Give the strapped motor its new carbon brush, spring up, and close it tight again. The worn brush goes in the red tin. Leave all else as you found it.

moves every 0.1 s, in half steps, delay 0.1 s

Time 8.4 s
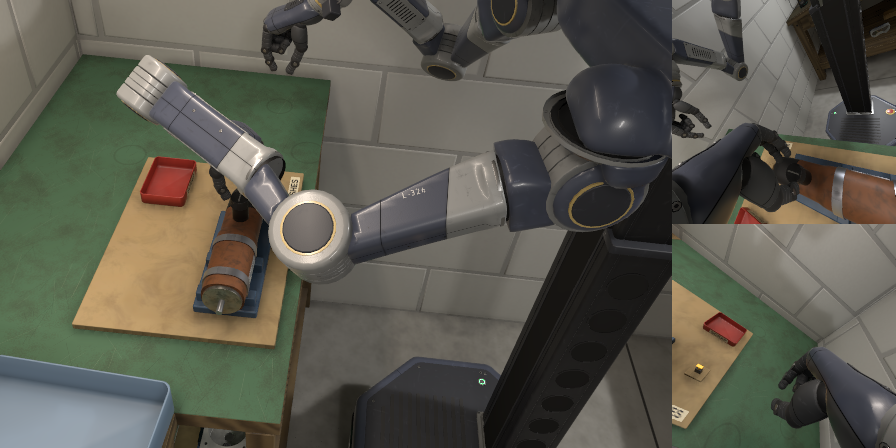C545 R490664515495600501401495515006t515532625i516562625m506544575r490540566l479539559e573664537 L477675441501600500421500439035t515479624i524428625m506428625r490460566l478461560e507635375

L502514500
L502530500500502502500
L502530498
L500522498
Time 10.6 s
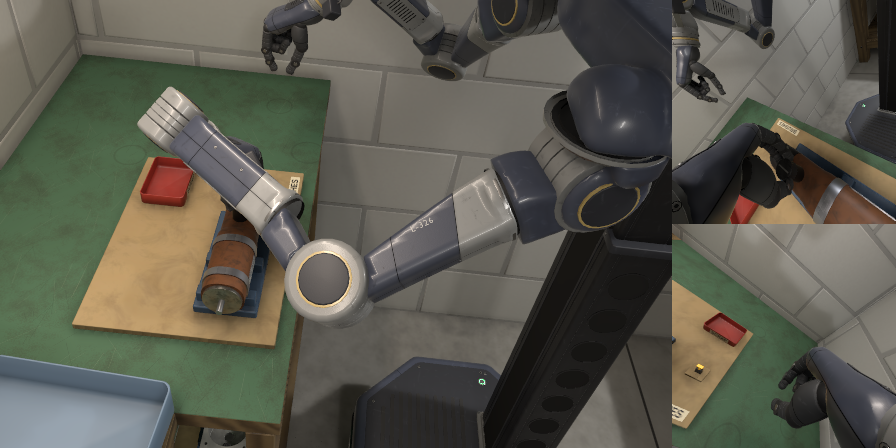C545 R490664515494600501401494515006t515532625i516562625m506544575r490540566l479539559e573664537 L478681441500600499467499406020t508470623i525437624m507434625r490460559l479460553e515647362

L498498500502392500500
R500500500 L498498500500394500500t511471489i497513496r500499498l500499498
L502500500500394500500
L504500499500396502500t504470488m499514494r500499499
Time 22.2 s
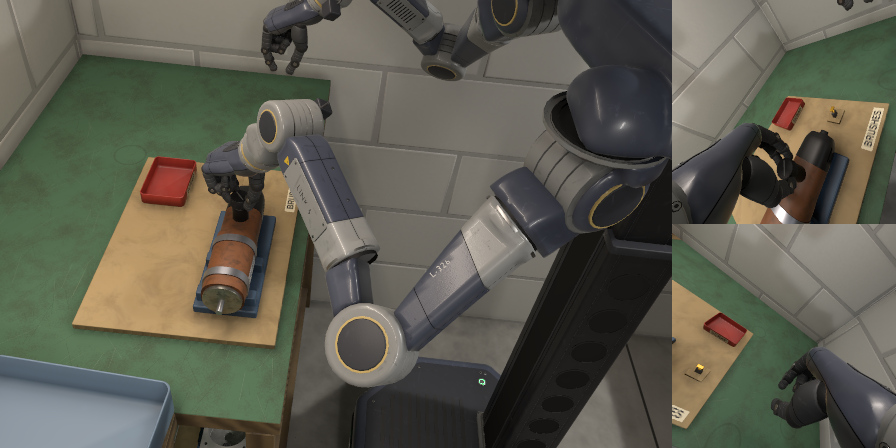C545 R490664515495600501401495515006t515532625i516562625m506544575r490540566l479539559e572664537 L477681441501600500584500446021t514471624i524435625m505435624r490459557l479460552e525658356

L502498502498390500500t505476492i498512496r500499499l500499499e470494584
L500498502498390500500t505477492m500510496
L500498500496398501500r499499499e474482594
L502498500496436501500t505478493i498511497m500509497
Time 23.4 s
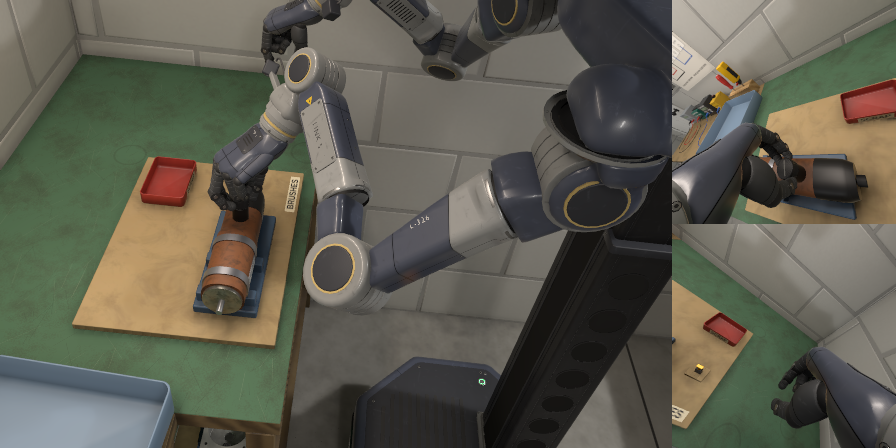C545 R490664515495600501401495515006t515532625i516562625m506544575r490540566l479539559e572664537 L477681441500600500590500544023t514472624i524434625m505434625r490457556l478458551e519657381

L502498498498584498500t501503500i500497500m500497500e509504423
L501500496500606498500t501504500i500496500m500497500
L503500495500612500500e524502404
L504500497500612500500m500499500r500501501l500501501
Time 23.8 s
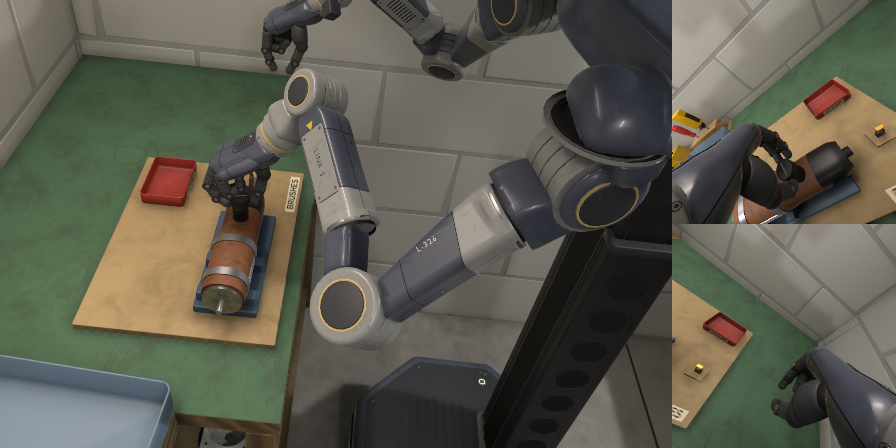C545 R490664515495600501401494515006t515532625i516562625m506544575r490540566l479539559e572664537 L477681441501600499599499484030t515476624i524430625m505431625r490457556l478458551e521658368

L502498498500610500500r500500503
L500498498502606500500m501500500r500501504l501502505
L499498496502604500500r500503505l501501504
L499498496502602500500r500502506
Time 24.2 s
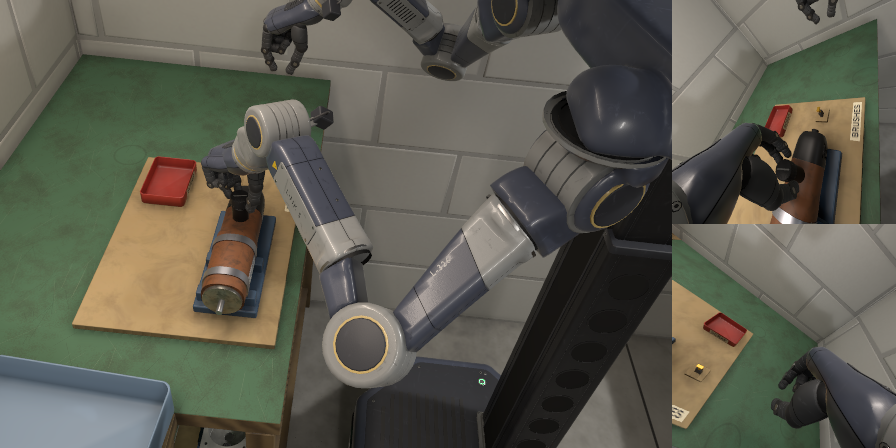C545 R490664515495600501401494515006t515532625i516562625m506544575r490540566l479539559e572664537 L478681441500600499556499417032t515477624i524429625m506430625r490458559l478460554e524656354

L499500496500600500500l501501503
L500500498500604500500r500499503e457458534
L502498500502608500500r500500502l501501503
L502498500502610500500l500500502
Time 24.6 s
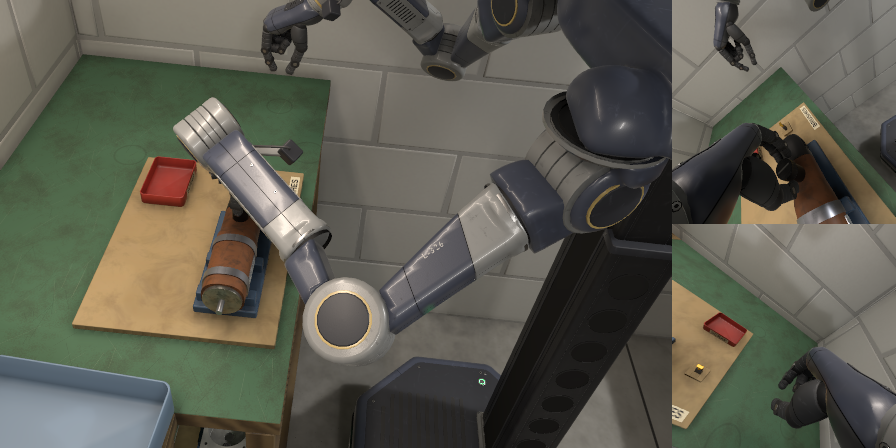C545 R490664515495600501401494515006t515532625i516562625m506544575r490540566l479539559e572664537 L477681441499600500472499404032t515477624i524429625m506430625r490459565l479461558e515646359

L502498500500610500500t500499500i500501500
L502496500500586500500t500495500i500505500m500505500
L502496500500546500500
Lt500495500i500505500m500505500e493484516
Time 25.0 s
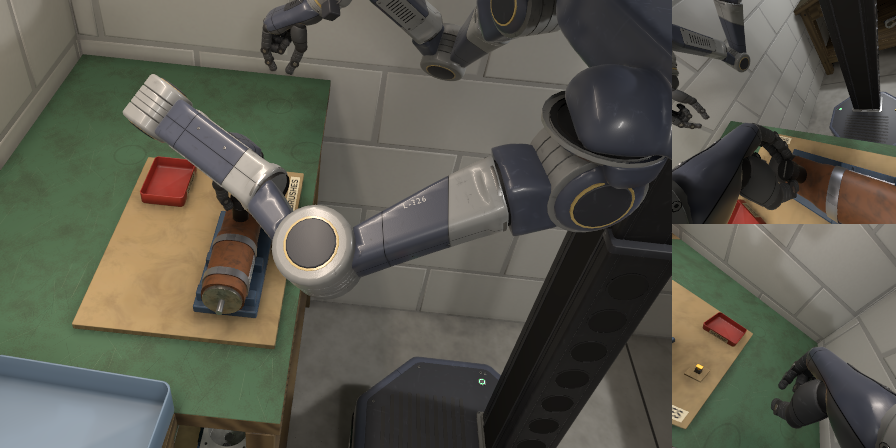C545 R490664515495600501401495515006t515532625i516562625m506544575r490540566l479539559e572664537 L477680441500600501423500436028t515475625i524432625m506433625r490460566l479461559e509639373

R503498495 L504500497500496500500t500496499i499501500m500500499
L504500497500464500500t501484495i499506498m500505497r500500498l500499498
L502500498498422500500t502473491i498511496m499511495r500500497l501500497
L502500498500398500500t504470488i498513495m499513495l501499497e540548418
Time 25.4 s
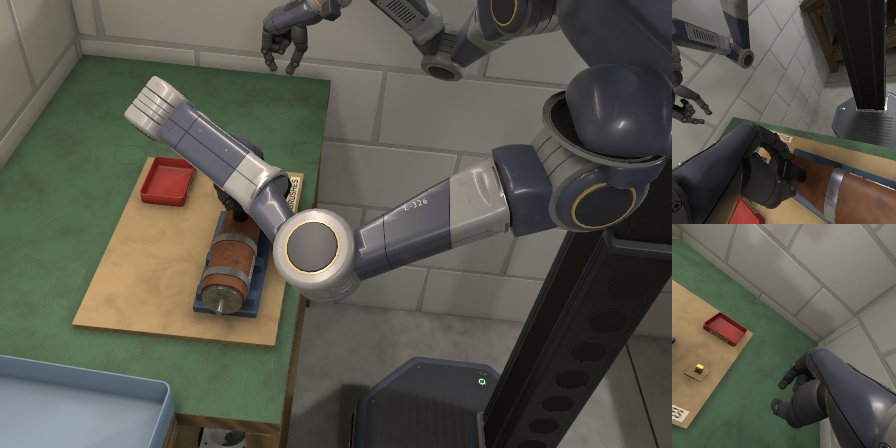C545 R490664515495600501401495515006t515532625i516562625m506544575r490540566l479539559e572664537 L477681441500600499442499418022t514472624i524435625m506435624r490460564l479461558e511641367

L504498499502392502500t504470489i498514495m499514495r500500497l501499498
L504498499500392502500t504471489r500500497l501499498
L504498501500394500500l500500498
L502498502502396500500r500500497l500500498e541548489
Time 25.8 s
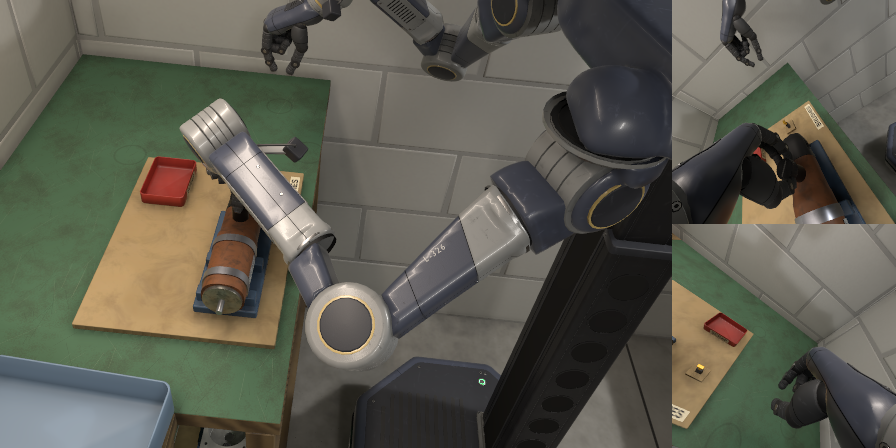C545 R490664514495600501401494515006t515532625i516562625m506544575r490540566l479539559e572664537 L477681441499600499509499400021t514471624i524436625m505435624r490460561l479460555e518649355

L502498500502396500500
L502500500500396500500r500499497l500499498
L502500500498394500500
L502498500498392500500
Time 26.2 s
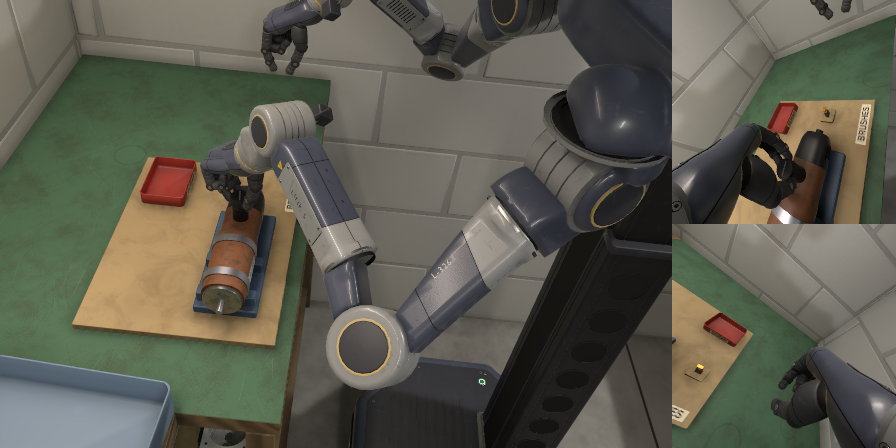C545 R490664515495600501401494515006t515532625i516562625m506544575r490540566l479539559e573664537 L477681441500600500583500444021t514471624i524436625m505435625r490459558l479459552e525659358

L502500500498390500500t506471489r500499498l500499499e473502578
L502500500498390500500e464484585
L502498500498390500500
L502498500498408500500t503483495i499508498m500508497
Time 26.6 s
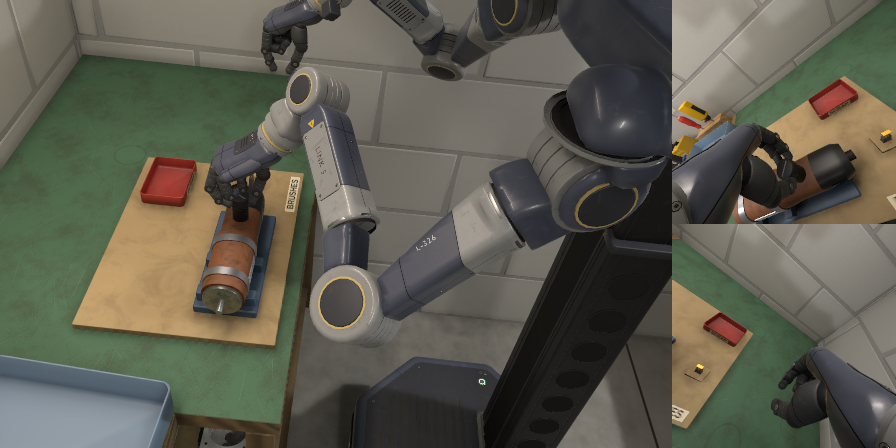C545 R490664515495600501401495515006t515532625i516562625m506544575r490540566l479539559e572664537 L477681441500600501599500512021t514471624i524436625m505435625r490458556l478458551e521658370

L502498500498444500500t500498500i500501500m500501500r500500501e487488555
L504498497498498498500t500501500i500499500m500499500
L502498498498558498500t500502500i500497500m500498500
L504500497498596498500t501503500i500496500m500497500e513506414
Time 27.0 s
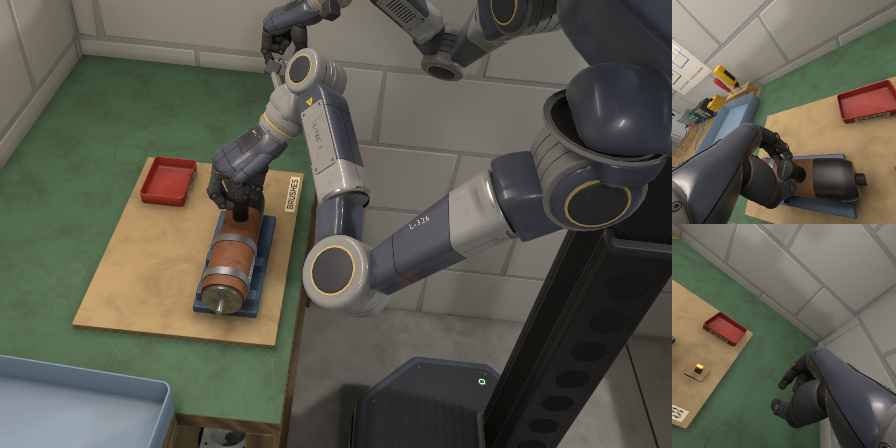C545 R490664515495600501401495515006t515532625i516562625m506544575r490540566l479539559e573664537 L477680441500600500594500534025t514474624i524434625m505433625r490458557l478458551e518657380

L503500495498608500500
L503500495500610500500i500499500
L502500498500612500500t500502500r500501502l501502502e519488422
L502500498500610500500i499500500m501499500l500501503
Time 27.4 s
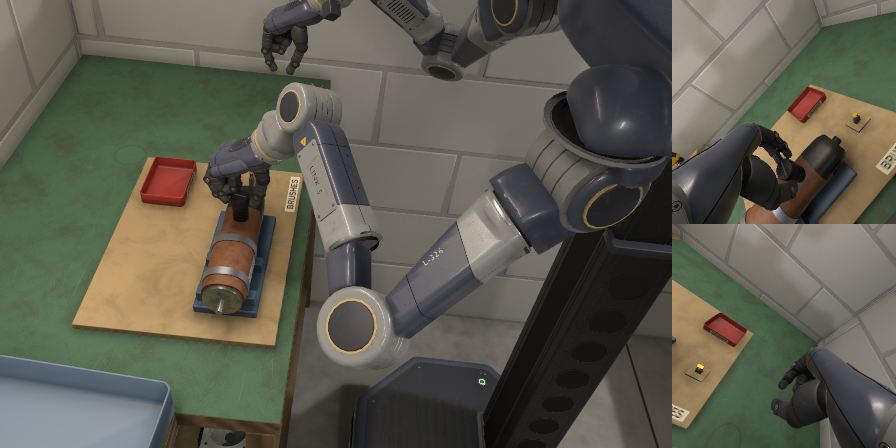C545 R490664515495600501401494515006t515532625i516562625m506544575r490540566l479539559e572664537 L478681441500600499590500456030t514476624i524431625m505431625r490458557l478458551e523658362

L499498496500604500500t501501500i499499500r500501506l500502505
L499498496502602500500t501500500l500501503
L500498498502602498500r500500503l500500502
L500498498500602498500r500500502l500500502
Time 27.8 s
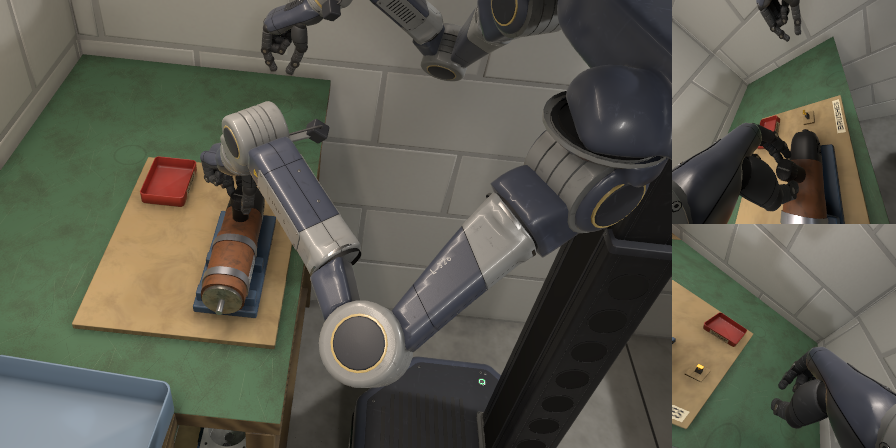C545 R490664515495600501401494515006t515532625i516562625m506544575r490540566l479539559e572664537 L478681441499600499532500405032t515477624i523430625m506430625r490460563l478461556e522653352

L500498498500604500500r500500502
L502498500502608500500
L502498500502610498500r500500502l501500502
L502498500500604500500t500496500i500503500m500504500e453440589
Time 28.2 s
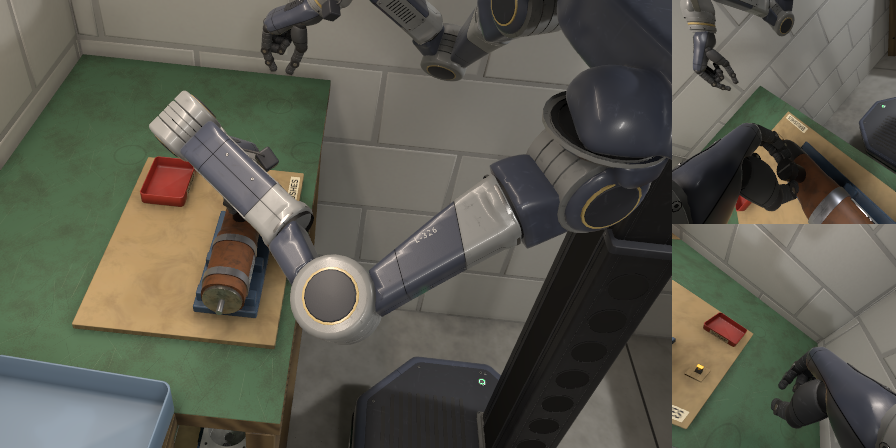C545 R490664515495600501401494515006t515532625i516562625m506544575r490540566l479539559e572664537 L477681441500600500455500411032t515477624i523430625m506430625r490460565l478461558e514645361

L502498500500572500500t500495500i500504500m500505500
L504498499500532500500m500505500
L504498497500504500500t500501500i500504500m500504500
L504498497500486500500t500493499i500502500m500502499
